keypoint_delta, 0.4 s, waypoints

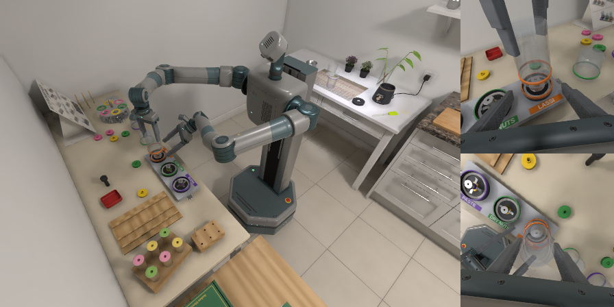R -417 870 948, 0 100 0, -92 0 39, 72. L -360 967 967, -77 57 -26, -32 0 95, 110. Base. Camera 1048, 0 72 69, 100 0 0

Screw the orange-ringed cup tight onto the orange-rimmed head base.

R501499498492501504510501496 L501500499 B500500500
